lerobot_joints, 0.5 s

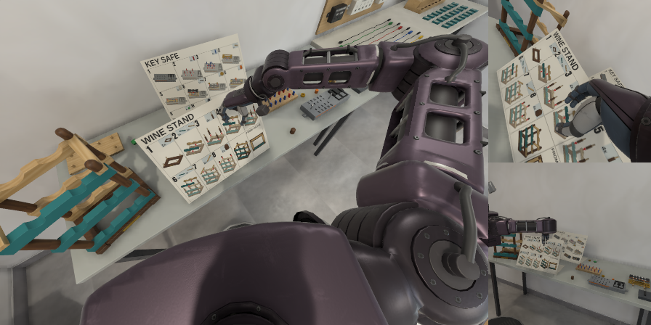R joints 97 50 -106 115 86 -40 7, 462 -68 244, -1 5 -100, 51 86 4, 38, tips 13 14 105, 20 64 105, 5 64 105, -9 34 55, -18 33 50. Torso joints 721. Base. Camera 113 -17 642, 44 -10 -89, -23 -97 0
{"j1.pos": 96.7, "j2.pos": 50.4, "j3.pos": -105.6, "j4.pos": 115.3, "j5.pos": 86.2, "j6.pos": -39.8, "j7.pos": 7.4, "grip.pos": 47, "thumb_x.pos": 12.7, "thumb_y.pos": 14.1, "thumb_z.pos": 104.8, "index_x.pos": 19.7, "index_y.pos": 64.1, "index_z.pos": 105.1, "middle_x.pos": 5.3, "middle_y.pos": 64.4, "middle_z.pos": 105.1, "ring_x.pos": -8.7, "ring_y.pos": 33.9, "ring_z.pos": 55.3, "little_x.pos": -18.2, "little_y.pos": 32.8, "little_z.pos": 50.0, "t1.pos": 720.7, "forward.pos": 0.0, "left.pos": 0.0, "turn_left.pos": 0.0}

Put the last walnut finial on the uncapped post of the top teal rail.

{"j1.pos": 90.3, "j2.pos": 62.2, "j3.pos": -107.6, "j4.pos": 109.1, "j5.pos": 79.9, "j6.pos": -36.2, "j7.pos": 7.8, "grip.pos": 47, "thumb_x.pos": 12.7, "thumb_y.pos": 14.2, "thumb_z.pos": 104.8, "index_x.pos": 19.6, "index_y.pos": 64.9, "index_z.pos": 105.1, "middle_x.pos": 5.2, "middle_y.pos": 64.3, "middle_z.pos": 105.1, "ring_x.pos": -8.8, "ring_y.pos": 33.8, "ring_z.pos": 55.3, "little_x.pos": -17.7, "little_y.pos": 32.6, "little_z.pos": 49.7, "t1.pos": 720.6, "forward.pos": 0.0, "left.pos": 0.0, "turn_left.pos": 0.0}
